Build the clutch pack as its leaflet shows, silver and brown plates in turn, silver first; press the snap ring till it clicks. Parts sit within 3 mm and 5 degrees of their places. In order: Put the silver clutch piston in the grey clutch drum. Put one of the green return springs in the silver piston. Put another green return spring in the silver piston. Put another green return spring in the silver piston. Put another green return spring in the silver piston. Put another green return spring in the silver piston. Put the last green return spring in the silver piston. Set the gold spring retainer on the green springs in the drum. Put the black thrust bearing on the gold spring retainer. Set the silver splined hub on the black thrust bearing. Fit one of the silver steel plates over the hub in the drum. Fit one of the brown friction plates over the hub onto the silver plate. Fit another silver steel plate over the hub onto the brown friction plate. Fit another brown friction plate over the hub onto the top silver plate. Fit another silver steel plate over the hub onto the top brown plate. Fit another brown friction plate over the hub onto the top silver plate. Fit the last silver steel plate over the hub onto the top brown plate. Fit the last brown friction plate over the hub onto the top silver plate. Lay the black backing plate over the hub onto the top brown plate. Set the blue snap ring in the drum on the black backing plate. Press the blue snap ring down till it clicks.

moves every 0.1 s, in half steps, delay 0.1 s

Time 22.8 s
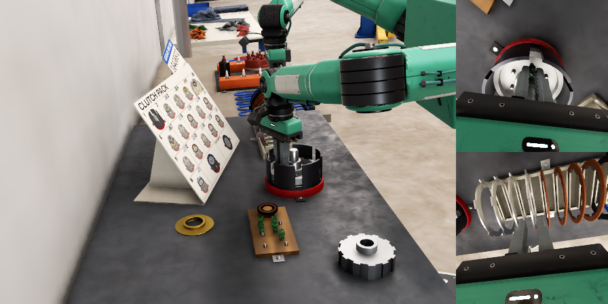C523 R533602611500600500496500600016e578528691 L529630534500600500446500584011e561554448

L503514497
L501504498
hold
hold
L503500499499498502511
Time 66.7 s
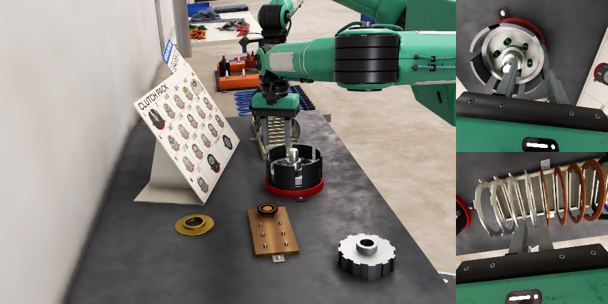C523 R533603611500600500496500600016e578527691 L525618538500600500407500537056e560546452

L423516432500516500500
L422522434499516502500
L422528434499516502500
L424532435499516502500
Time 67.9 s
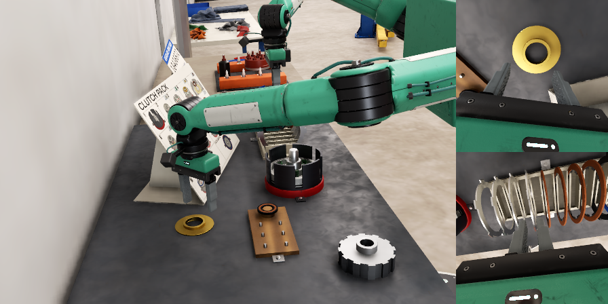C523 R533603611500600500496500600016e578527691 L476636497501600500425501566068e558562454

L496500494
hold
hold
L502498501
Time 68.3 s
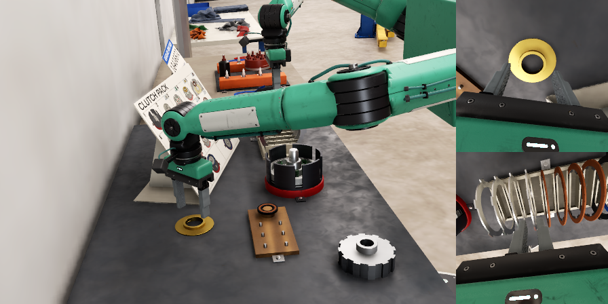C523 R533602611500600500496500600016e578527691 L474637495500600500426500567068e557563455

hold
L501498503
hold
hold
hold
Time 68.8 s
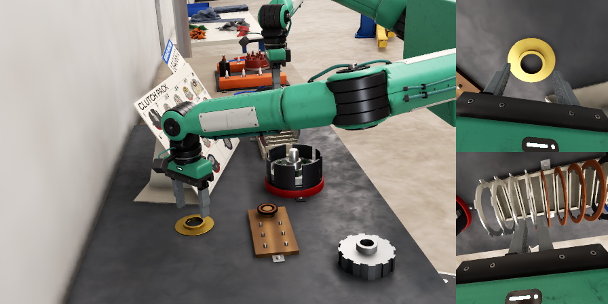C523 R533603611500600500496500600016e578527691 L474637496500600500426500567068e557563456

L503508499
L503520499
L503530499
L503532499
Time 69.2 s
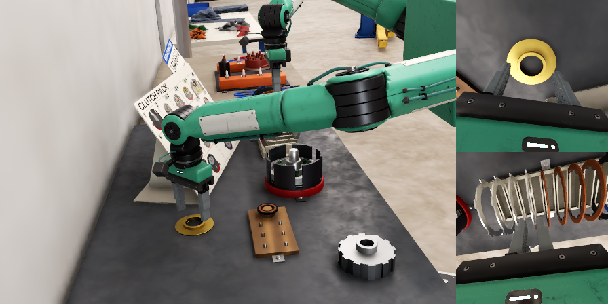C523 R533602611500600500496500600016e578527691 L474640496500600500426500567068e557564456

L503526499
L503516499
L503506499
hold
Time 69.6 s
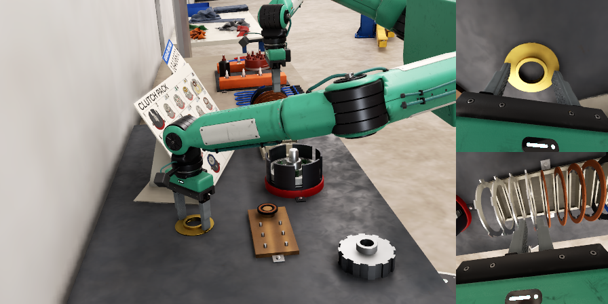C523 R533603611500600500496500600016e578527691 L473645495500600500426500567068e557567457

hold
L503498499498500499470
hold
L502498501500500500500
hold
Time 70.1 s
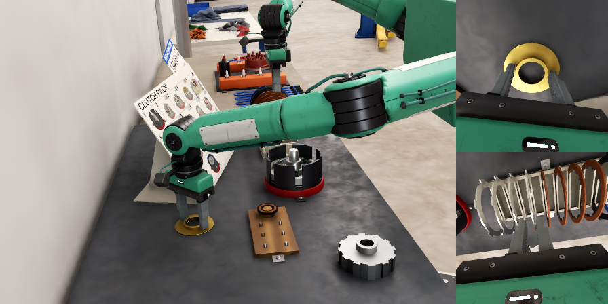C523 R533603611500600500496500600016e578527691 L474645495500600499426501567051e556567457

hold
hold
hold
L503498499
L503498497
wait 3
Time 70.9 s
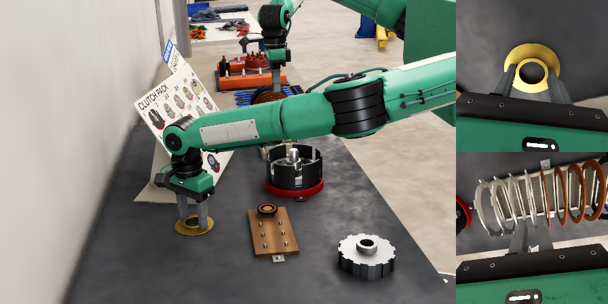C523 R533603611500600500496500600016e578527691 L474645495500600499426500567051e557568457

L503478499
L506454502
L517432511
L535426522
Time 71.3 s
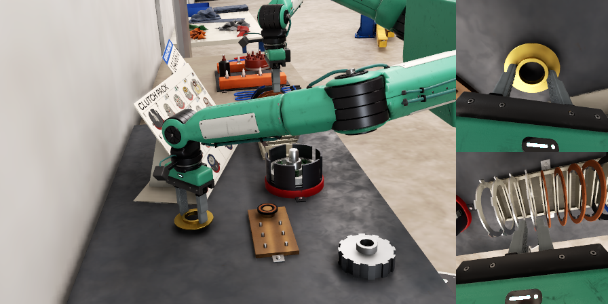C523 R533603611500600500496500600016e578527691 L474640496500600500426500567051e557565456

L557438536
L578454549
L588466555e514472473
L589468557e512472481
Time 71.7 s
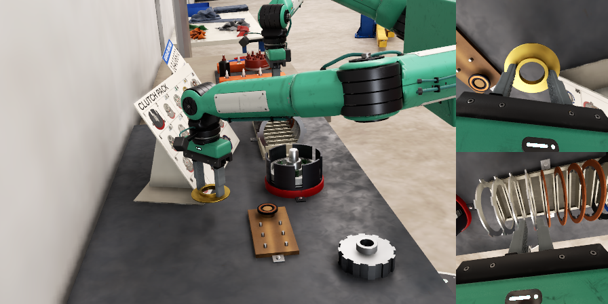C523 R533602611500600500496500600016e578527691 L487628504499600499426500567051e560558449

L589468559e509472488
L591468560
L591468560
L591470560
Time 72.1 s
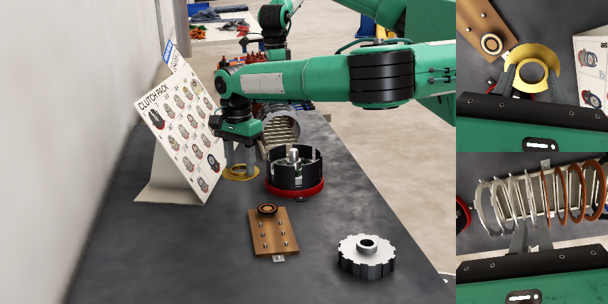C523 R533603611500600500496500600016e578527691 L505622516499600499426500567051e563551445

L591474560
L593478561
L593484561
L589492559e488486525
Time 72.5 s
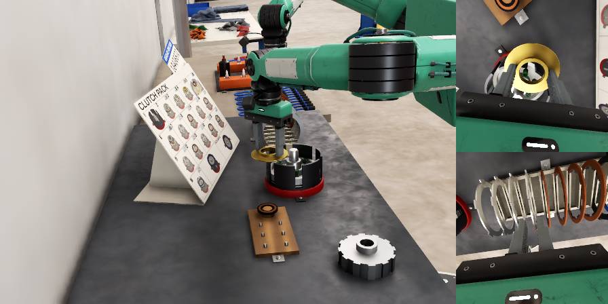C523 R533602611500600500496500600016e578527691 L523617529499600500426500567051e563548445

L574504547
L556512534
L530518518
L511516506
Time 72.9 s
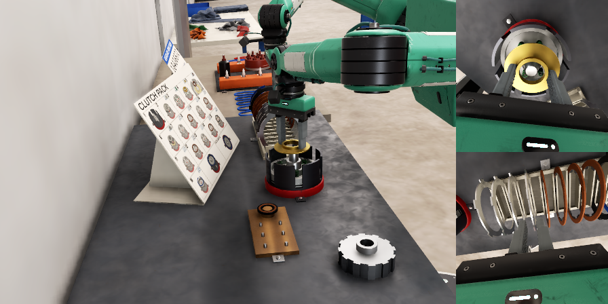C523 R533603611500600500496500600016e578527691 L537619538500600500426500567051e561546449

L503510499
L503502499
hold
hold
L503504499
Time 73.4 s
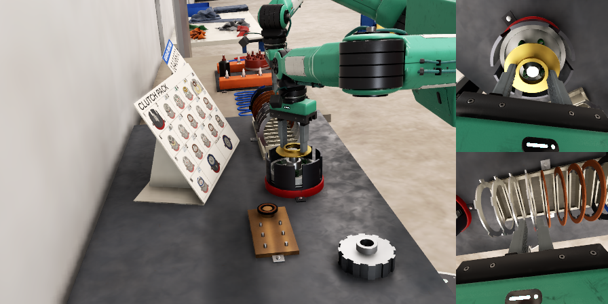C523 R533603611500600500496500600016e578527691 L537621539500600500426500567051e561547450

L502512501501500498500
L502524501
L502530501
L503528499
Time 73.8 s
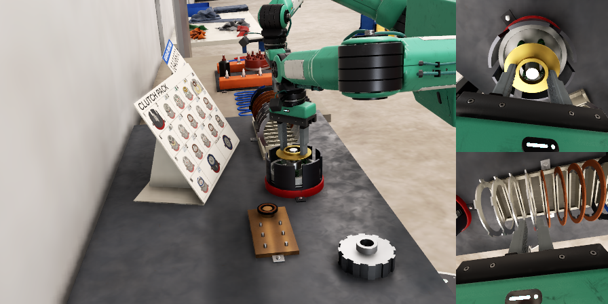C523 R533603611500600500496500600016e578527691 L537624539501600500426501567051e560549450

L503522499
L503516499
L503512499
hold
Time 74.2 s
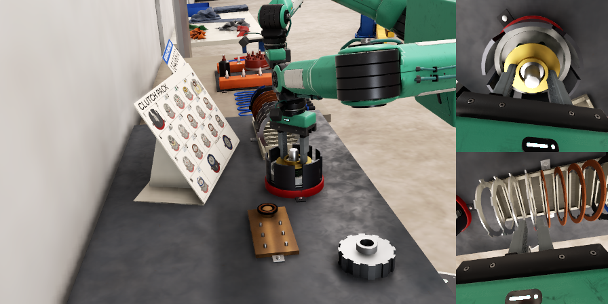C523 R533603611500600500496500600016e578527691 L537629539501600500426501567051e560552451

hold
hold
L503498499500500500511
hold
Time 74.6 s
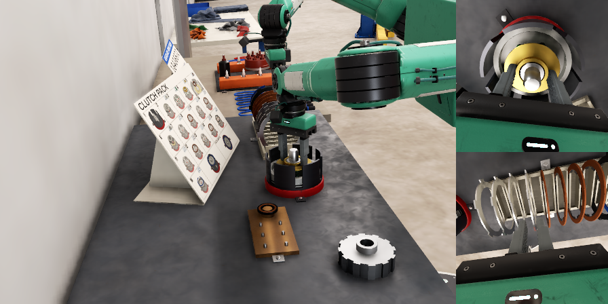C523 R533603611500600500496500600016e578527691 L537630539501600500426501567051e560553451

hold
hold
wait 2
L503474499
L500450496
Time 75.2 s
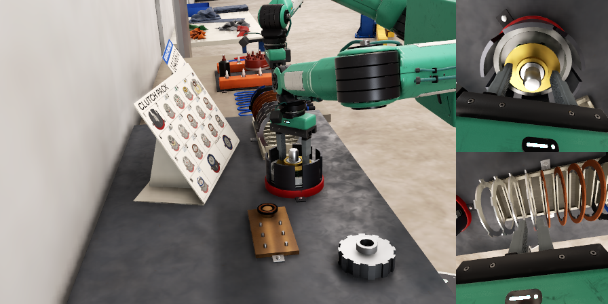C523 R533603611500600500496500600016e578527691 L537630539501600500426501567062e560553451

L491438479
L480444456
L467466428e532482448
L456492406
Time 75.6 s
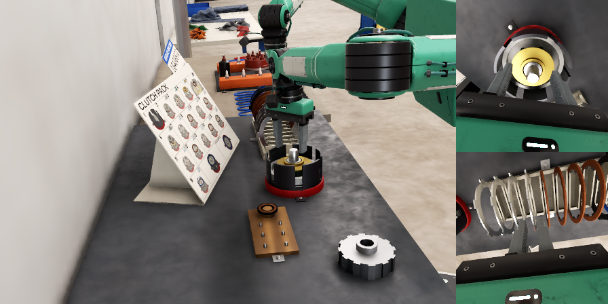C523 R533603611500600500496500600016e578527691 L534618533501600500426500567062e562548447

L451512398
L450524400
L454542408
L459554416499500502500
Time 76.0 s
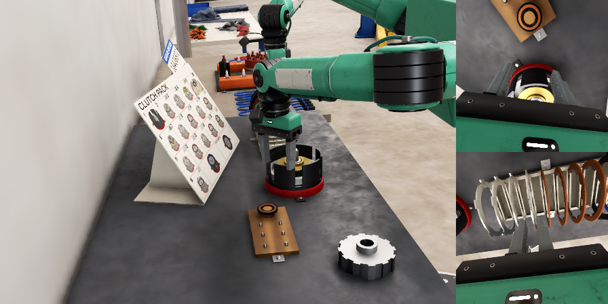C523 R533602611500600500496500600016e578527691 L524622512501600500426501567062e570549435

L469552435e514524480
L481540454e509514488
L491522478
L498508493
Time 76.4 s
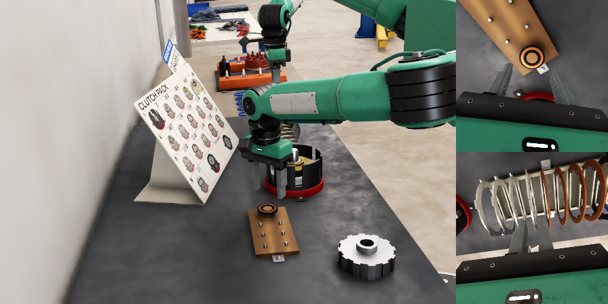C523 R533603611500600500496500600016e578527691 L518632500501600500426500567062e574554429

hold
hold
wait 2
L501508498
L498520495
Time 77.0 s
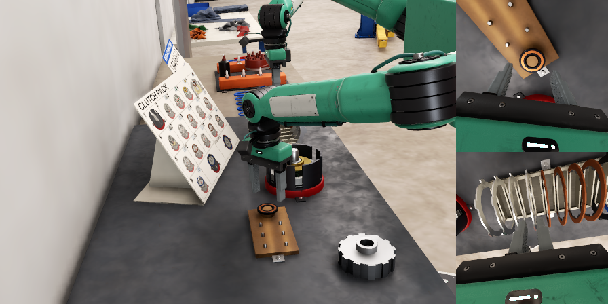C523 R533602611500600500496500600016e578527691 L517632499500600500426500567062e575555429

L497532492
L498532493
L501526496
L503516499
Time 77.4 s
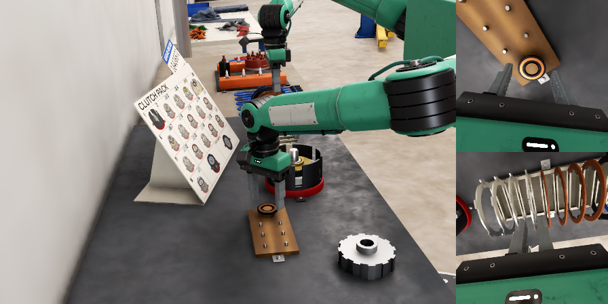C523 R533603611500600500496500600016e578527691 L516638498500600500426500567062e574557429

L502508501
hold
hold
L503498499500502500471
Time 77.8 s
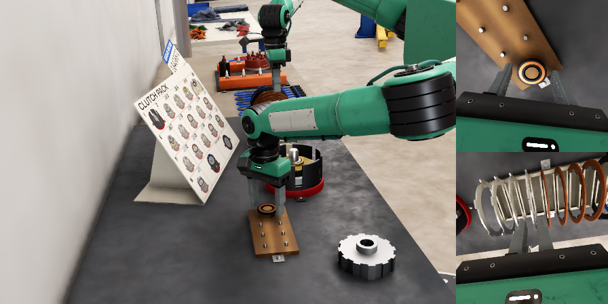C523 R533602611500600500496500600016e578527691 L516641498500600500426500567062e574559429

hold
hold
hold
hold
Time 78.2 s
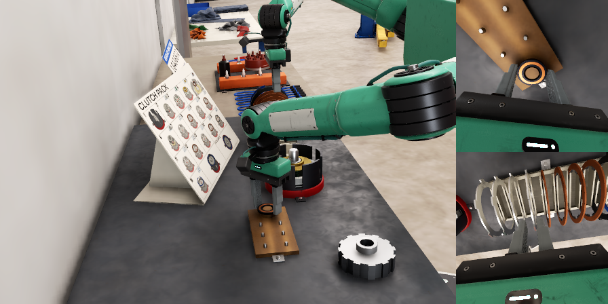C523 R533602611500600500496500600016e578527691 L516641498500600500426500568047e574559429

hold
L502474501
L503450503
L510430519
L522424538
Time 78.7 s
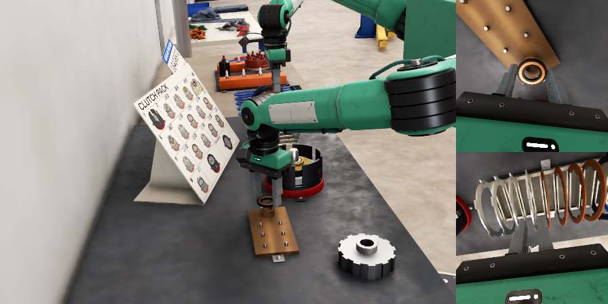C523 R533603611500600500496500600016e578527691 L517634499500600500426500568047e575557429

L535434565e482464525
L547450586
L552462599
L554468600
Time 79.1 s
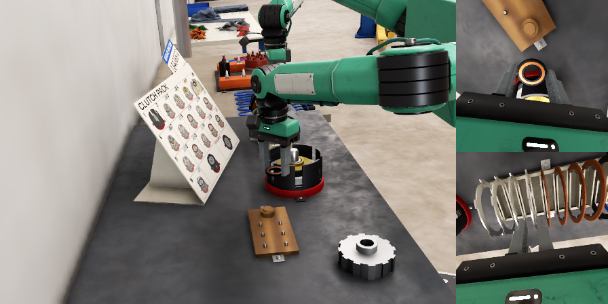C523 R533602611500600500496500600016e578527691 L524622513500600500426500568047e572550433

L552476599
L551484596
L544498576e469492554
L530508550
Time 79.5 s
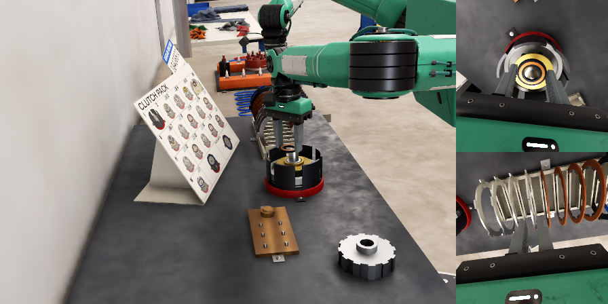C523 R533603611500600500496500600016e578527691 L535618534500600500426500568047e564547445

L517508523
hold
hold
L501498498
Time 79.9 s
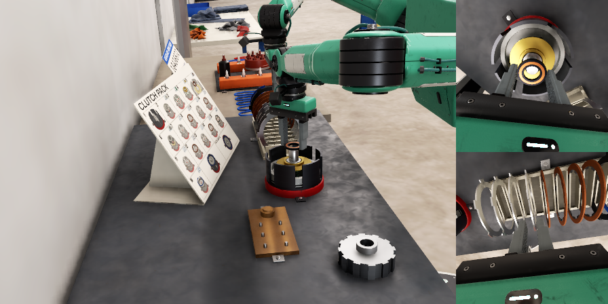C523 R533603611500600500496500600016e578527691 L537619539500600500426500568047e561546450

hold
L501500498
L501504498
L501510498
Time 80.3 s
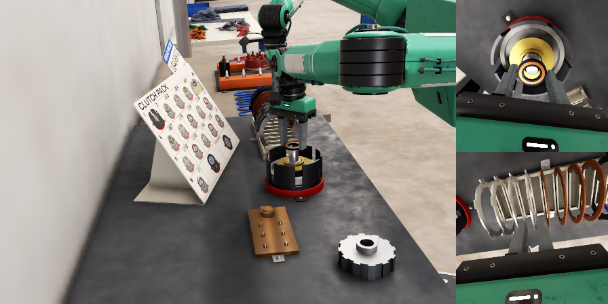C523 R533603611500600500496500600016e578527691 L537620539500600500426500568047e561547450

L503518499
L503526499
L503532499
L501528498
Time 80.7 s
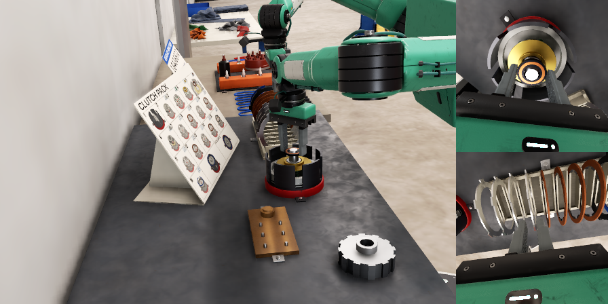C523 R533603611500600500496500600016e578527691 L537624539500600500426500568047e560549450

L501522498
L503512499
hold
hold
